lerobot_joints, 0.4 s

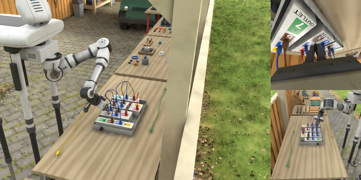R joints -42 113 109 140 105 96 22, 597 4 91, 32 53 -78, -87 50 -1, 12. Torso joints 683. Base. Camera 1152 -1315 1026, -24 84 -48, 96 28 2
{"j1.pos": -42.1, "j2.pos": 112.9, "j3.pos": 109.1, "j4.pos": 140.1, "j5.pos": 105.2, "j6.pos": 95.5, "j7.pos": 22.2, "grip.pos": 11, "t1.pos": 682.9, "forward.pos": 0.0, "left.pos": 0.0, "turn_left.pos": 0.0}

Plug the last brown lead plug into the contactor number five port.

{"j1.pos": -41.5, "j2.pos": 111.3, "j3.pos": 111.9, "j4.pos": 139.6, "j5.pos": 107.7, "j6.pos": 94.7, "j7.pos": 21.4, "grip.pos": 0, "t1.pos": 682.9, "forward.pos": -0.1, "left.pos": 0.1, "turn_left.pos": 0.0}
